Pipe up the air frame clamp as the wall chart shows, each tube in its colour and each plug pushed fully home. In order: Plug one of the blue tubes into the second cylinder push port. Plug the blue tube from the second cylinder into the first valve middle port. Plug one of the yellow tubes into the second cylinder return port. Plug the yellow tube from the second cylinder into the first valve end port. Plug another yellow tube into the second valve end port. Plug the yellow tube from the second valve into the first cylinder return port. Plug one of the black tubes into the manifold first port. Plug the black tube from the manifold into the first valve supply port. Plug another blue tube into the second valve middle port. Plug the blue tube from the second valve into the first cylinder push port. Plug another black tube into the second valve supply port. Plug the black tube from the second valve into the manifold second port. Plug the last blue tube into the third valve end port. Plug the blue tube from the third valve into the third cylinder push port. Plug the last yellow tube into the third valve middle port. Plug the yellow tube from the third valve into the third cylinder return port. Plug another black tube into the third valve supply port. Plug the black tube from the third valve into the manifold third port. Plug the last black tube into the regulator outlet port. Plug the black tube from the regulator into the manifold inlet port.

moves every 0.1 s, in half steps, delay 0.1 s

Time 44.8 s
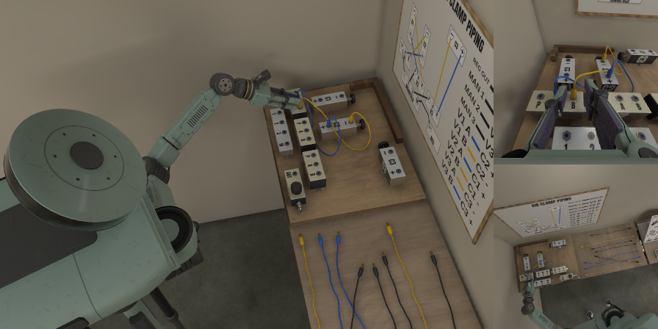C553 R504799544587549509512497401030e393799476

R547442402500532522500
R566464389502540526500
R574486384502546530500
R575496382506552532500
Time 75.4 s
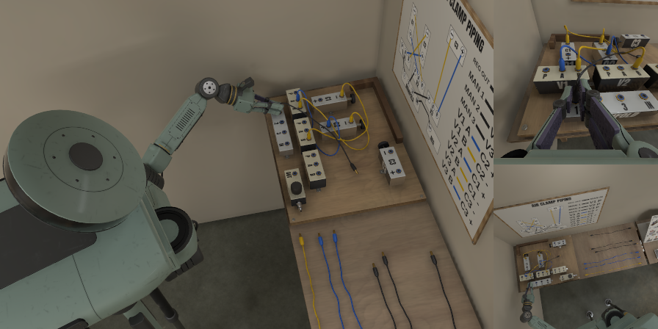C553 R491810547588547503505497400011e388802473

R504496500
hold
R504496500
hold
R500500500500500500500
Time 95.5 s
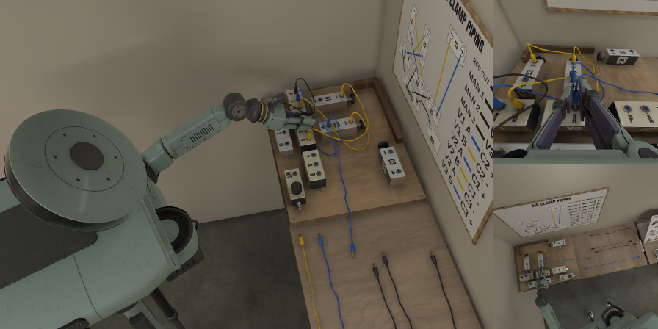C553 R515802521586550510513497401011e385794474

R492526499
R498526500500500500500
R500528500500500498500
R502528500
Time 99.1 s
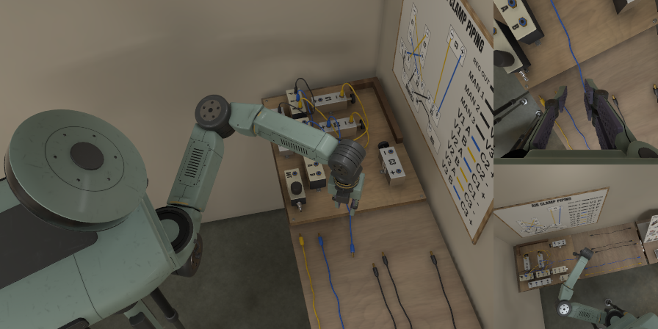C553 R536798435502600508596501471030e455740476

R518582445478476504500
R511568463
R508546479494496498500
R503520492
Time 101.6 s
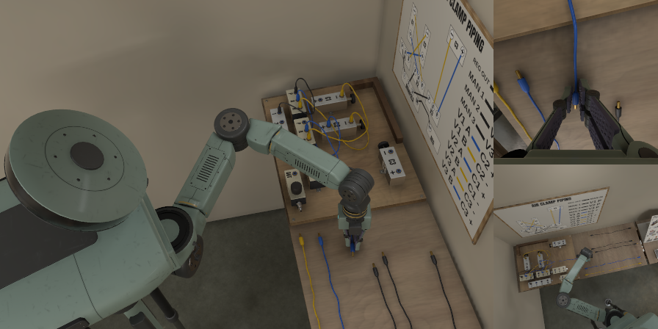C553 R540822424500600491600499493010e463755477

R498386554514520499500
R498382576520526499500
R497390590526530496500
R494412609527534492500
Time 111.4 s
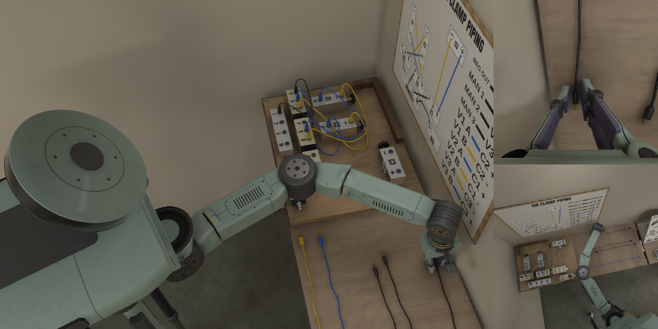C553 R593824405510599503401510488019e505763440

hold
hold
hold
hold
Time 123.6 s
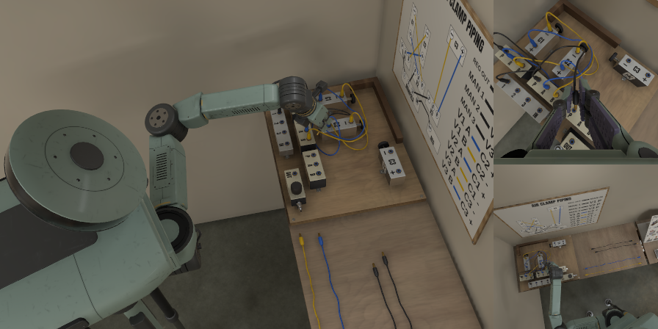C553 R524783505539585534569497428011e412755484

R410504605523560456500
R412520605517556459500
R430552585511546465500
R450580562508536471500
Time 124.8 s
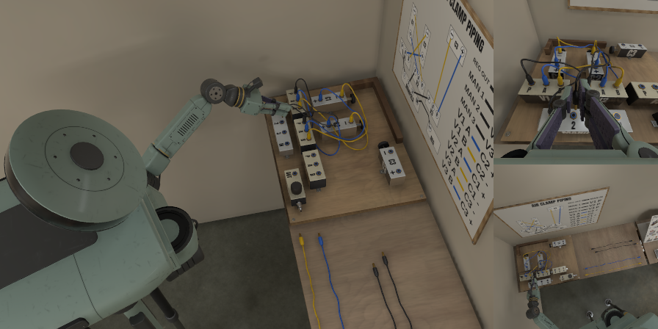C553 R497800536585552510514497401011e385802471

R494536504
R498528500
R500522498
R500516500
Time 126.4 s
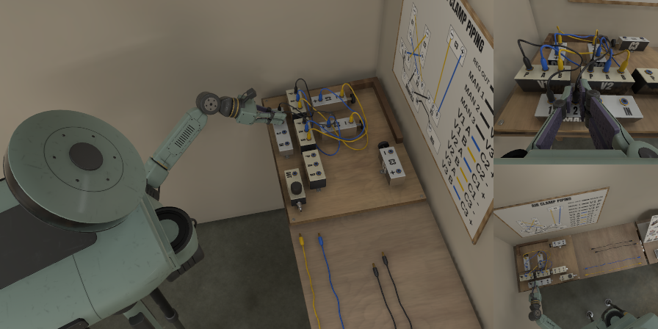C553 R493809536588547511513497401011e383811465

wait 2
R504508500
R504496500
R504494500
hold
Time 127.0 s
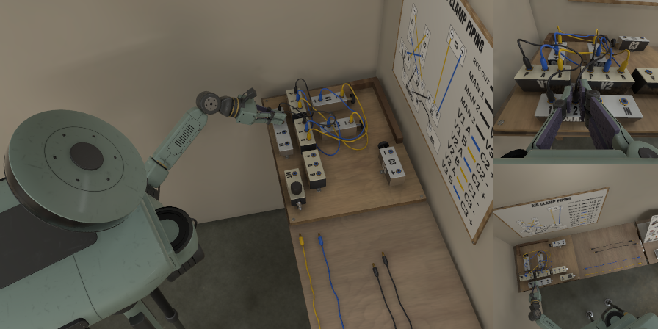C553 R493809536587549510513497401011e383810466

hold
R500500500500500500500
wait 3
R500500500500500500519
hold
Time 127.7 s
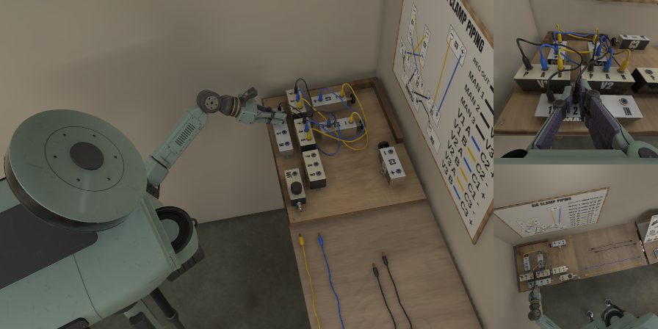C553 R493809536587549510513497401011e383810466

hold
R500500500
hold
hold
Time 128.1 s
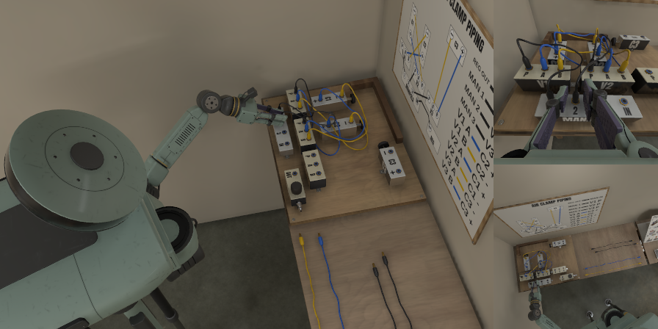C553 R493809536587549510513497401030e383810466

R492494499
R472478496500500498500
R461454483500504500500
R469426460499512508500
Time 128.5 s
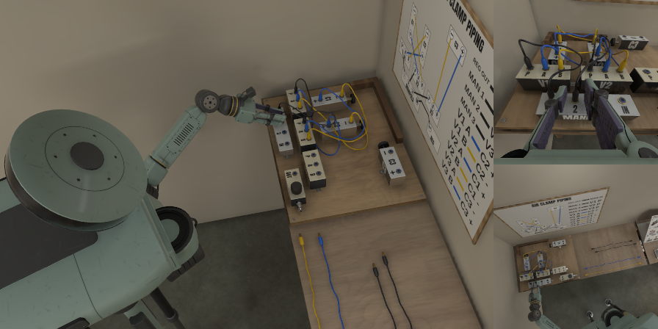C553 R489806535587549510513497401030e380808465

R493412432499524516500
R519420404500538524500
R536446385502548530500
R545472372507556536500
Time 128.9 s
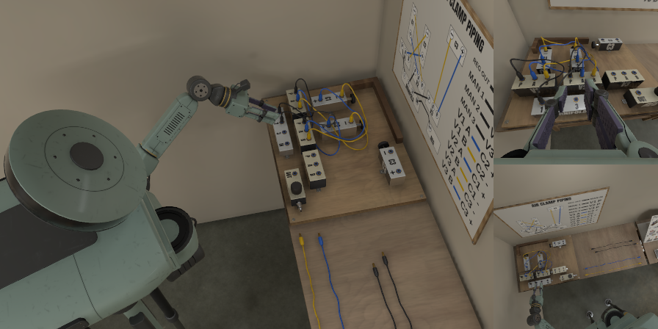C553 R488792523582557497498497400030e379797469

R546492368511560537500
R548500364515564539500
R546502364519566539500
R544504364523568538500
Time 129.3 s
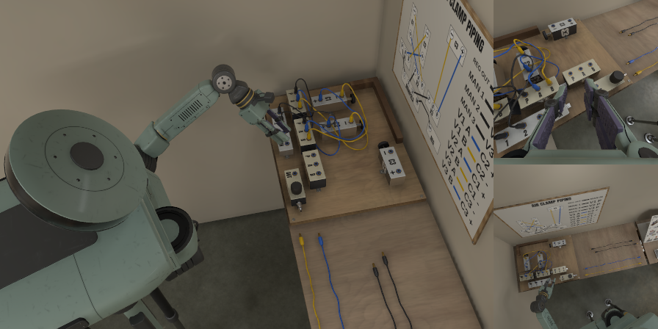C553 R497788496558577473459499409030e389782478

R542504365527568534500
R542506365530566530500
R542510363534566526500
R540520365536562519500
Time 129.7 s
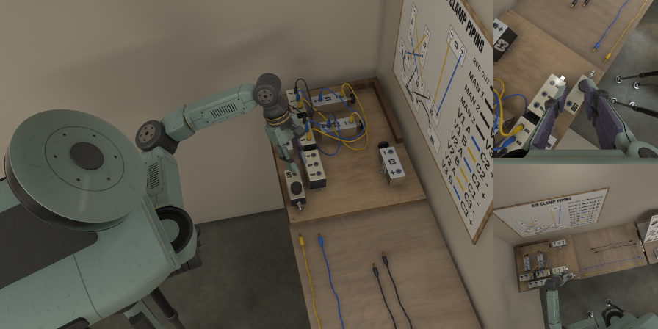C553 R506789468522593471422499438030e409767485

R536534367535560515500
R531554375533554512500
R528570390529546506500
R522580412524538502500
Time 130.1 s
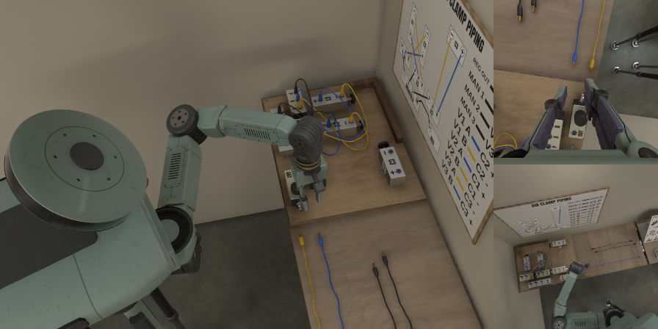C553 R513797440501600492403499476030e435756485

R517580435516528501500
R511566457508516499500
R506544475
R501520490
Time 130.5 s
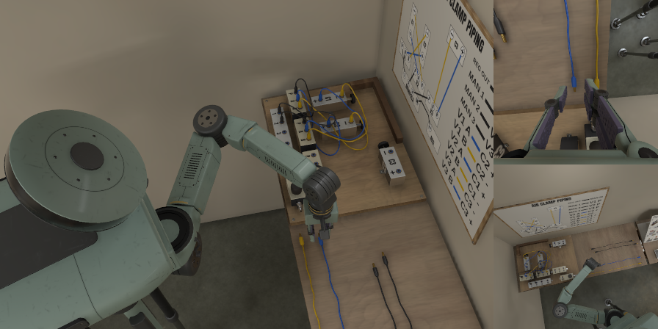C553 R517813425499600505400499498030e451758482

R500506496500500500500
hold
hold
R504522502500490498489
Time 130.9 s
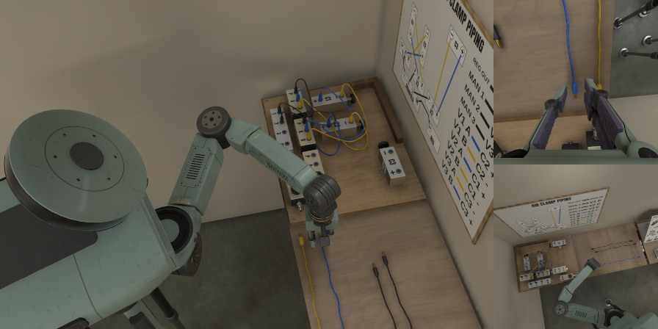C553 R517815424499600506400499498030e452758482

R506544502500482498500
R504552502500486498500
R502540502
R500522502
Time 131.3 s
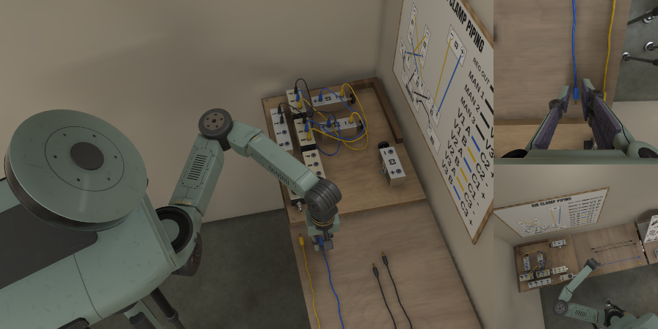C553 R518822424500600506401500489019e452761482

hold
hold
hold
R500500500500500500481
hold
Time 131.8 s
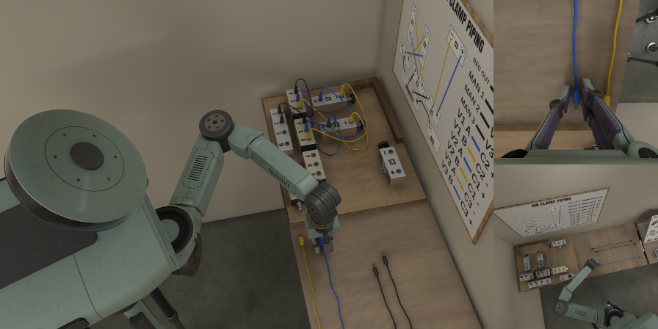C553 R518825424500600505401501489019e452762483

hold
hold
hold
hold
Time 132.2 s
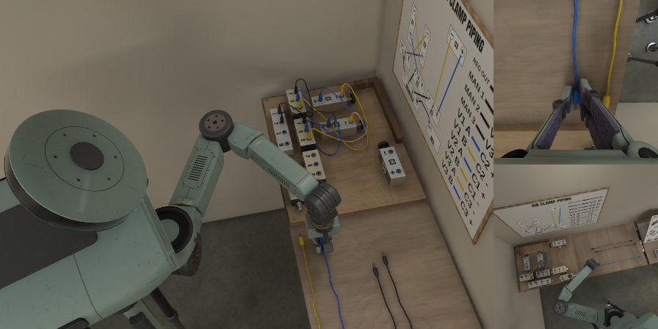C553 R518825424500600506401501489011e452762483

R500484502498498500500
R500454506496496500500
R504424522486482497500
R507406542469460494500
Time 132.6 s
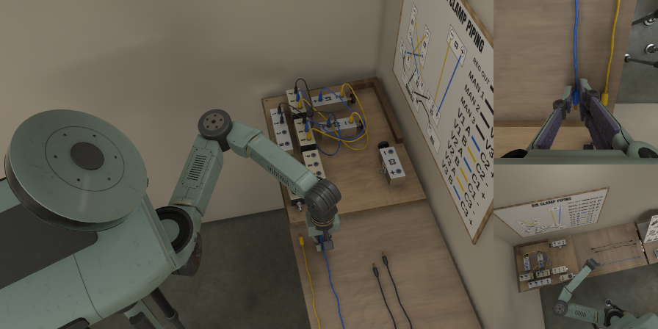C553 R518821425500600504401501488011e451761483

R508406558457442489500
R509414564453434483500
R507428566454432477500
R505438568456432471500
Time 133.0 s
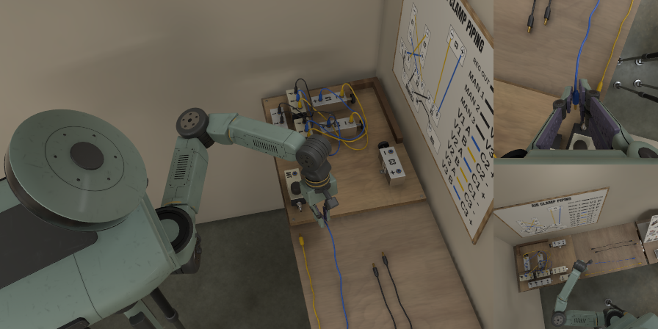C553 R520802435510597480411500454011e434762486

R503450572459432465500
R504460576465432460500
R504470582471432456500
R504480586476432454500
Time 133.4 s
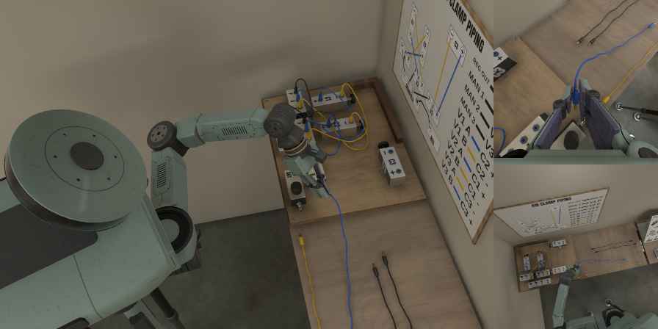C553 R521790452551580468449498414011e404778484

R507496592483436455500e407596457
R507514596489440457500
R508528582493456466500
R506538556497476482500
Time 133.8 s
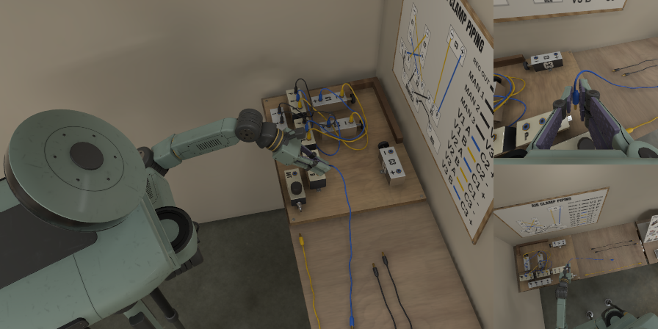C553 R522789469580558487485497401011e391793477

R504536532
R503522514502498500500
R500506502
hold
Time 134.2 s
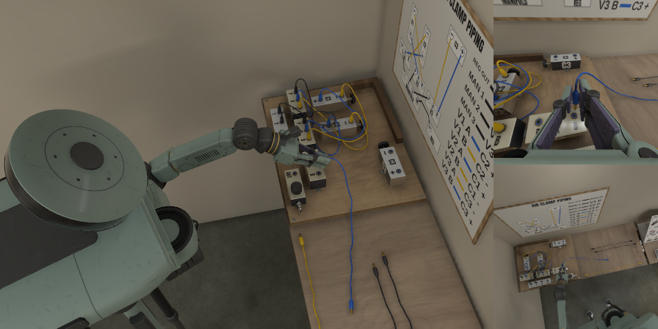C553 R523796477586551495496497400011e388801473

hold
hold
R496516502
R494532502
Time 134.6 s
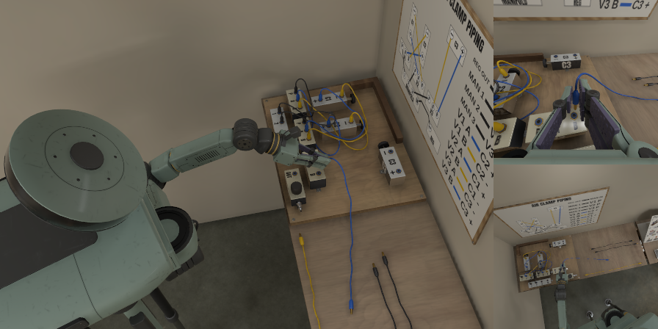C553 R523796477586551495496497400011e388801473

R496536500
R498528498
R500522500
R498516502
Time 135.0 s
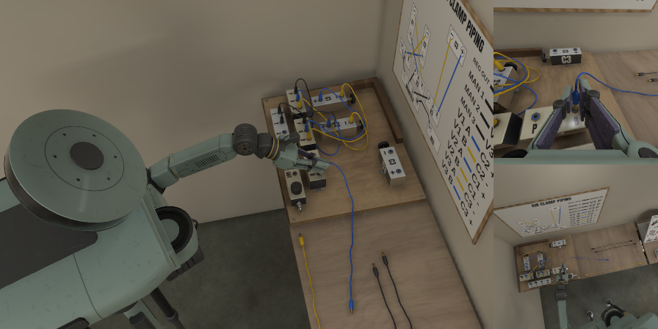C553 R522802477586551495496497400011e387805470

R494510500
R490508501
R484508499
R480510499
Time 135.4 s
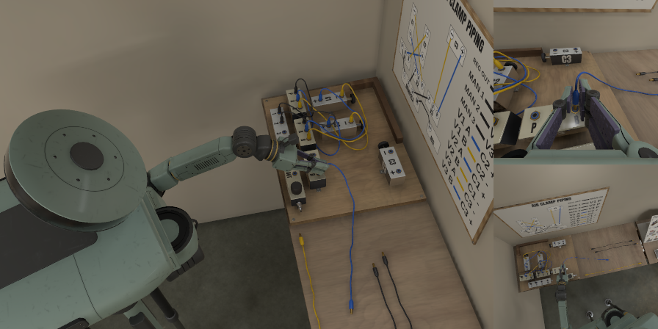C553 R522803477587549495496498400011e385807469

R484518501
R494524500498500504500
R500522500498500500500
R500524500498500498500
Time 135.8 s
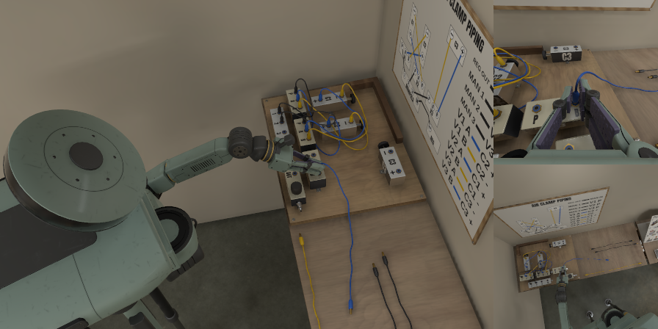C553 R519804477587549495496498400011e383808467

R502526500
R502526500
hold
hold
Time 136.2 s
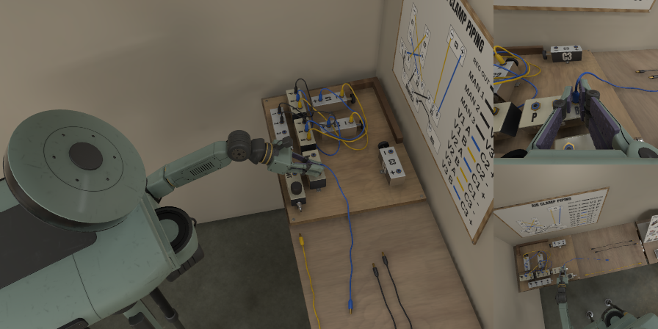C553 R518805477589546495496497400011e382812465

hold
hold
R504508500
R504498500
R502496500
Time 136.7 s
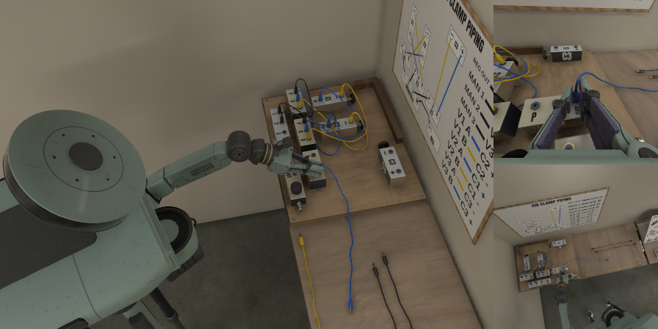C553 R519805477588547495496497400010e383811465

R502496498500500500500
hold
hold
R500500500500500500500
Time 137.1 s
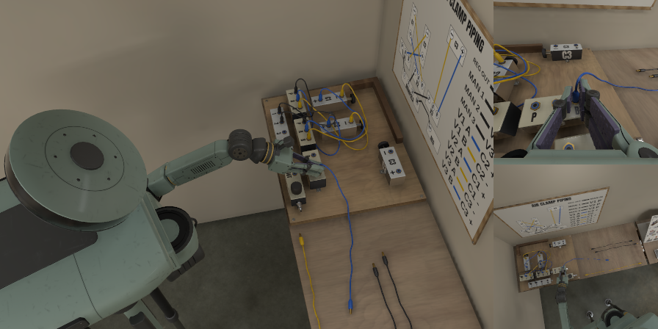C553 R519805477587549495496497400010e383810466

hold
hold
hold
R500500500500500500519
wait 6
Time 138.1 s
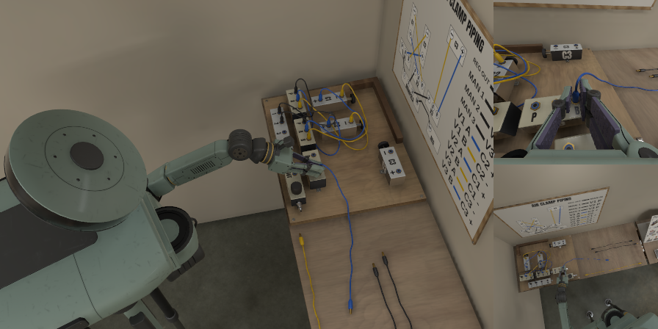C553 R519805477587549495496497400019e383810466

hold
hold
hold
R492494501
R470480500500500498500
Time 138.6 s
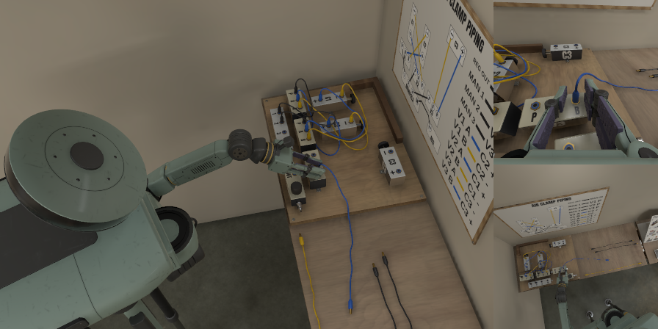C553 R519805477587549495496497400030e383810466

R459458487500496502500
R469430458501488510500
R490422425499478520500e514408549
R512440397498468528500e558384576
